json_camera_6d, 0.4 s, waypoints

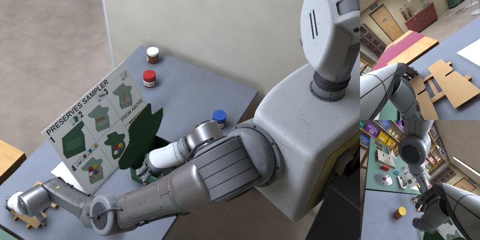R -78 177 1286, -28 57 77, -94 2 -35, 24, tips 15 31 134, 26 70 135, 6 71 135, -11 43 72. L -517 318 1498, 2 63 78, 86 38 -33, 104, tips 8 20 128, 25 -119 131, 6 -119 131, -11 -118 129. Base. Camera 1354, 0 -66 -76
{"right": {"position": [-0.078, 0.177, 1.286], "rotation": [0.217, 0.819, -0.531, -0.935, 0.019, -0.353], "gripper": 0.024, "thumb": [0.015, 0.031, 0.134], "index": [0.026, 0.070, 0.135], "middle": [0.006, 0.071, 0.135], "ring": [-0.011, 0.043, 0.072]}, "left": {"position": [-0.517, 0.318, 1.498], "rotation": [0.504, -0.680, 0.532, 0.863, 0.381, -0.331], "gripper": 0.104, "thumb": [0.008, 0.020, 0.128], "index": [0.025, -0.119, 0.131], "middle": [0.006, -0.119, 0.131], "ring": [-0.011, -0.118, 0.129]}, "base": [0.000, 0.000, 0.000]}

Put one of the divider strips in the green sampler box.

{"right": {"position": [-0.078, 0.177, 1.286], "rotation": [0.217, 0.819, -0.532, -0.935, 0.019, -0.353], "gripper": 0.024, "thumb": [0.015, 0.031, 0.134], "index": [0.025, 0.070, 0.135], "middle": [0.006, 0.070, 0.135], "ring": [-0.011, 0.043, 0.071]}, "left": {"position": [-0.514, 0.301, 1.477], "rotation": [0.511, -0.685, 0.520, 0.859, 0.383, -0.339], "gripper": 0.104, "thumb": [0.007, 0.005, 0.132], "index": [0.025, -0.110, 0.134], "middle": [0.006, -0.113, 0.133], "ring": [-0.011, -0.116, 0.130]}, "base": [0.000, 0.000, 0.000]}
